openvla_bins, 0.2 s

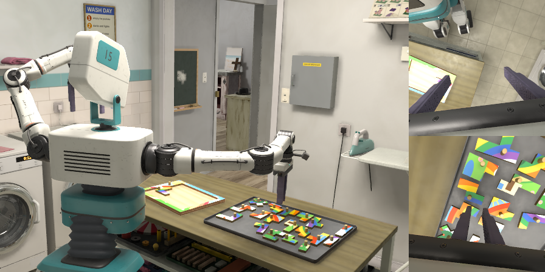R 315 261 1767, -3 98 22, -43 18 -88, 26. L -500 -112 1836, -2 98 21, -97 -7 25, 128. Base. Camera 697, 2 -98 -21

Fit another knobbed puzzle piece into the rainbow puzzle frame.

162 133 113 127 129 127 51 128 128 128 128 128 128 255 128 128 128
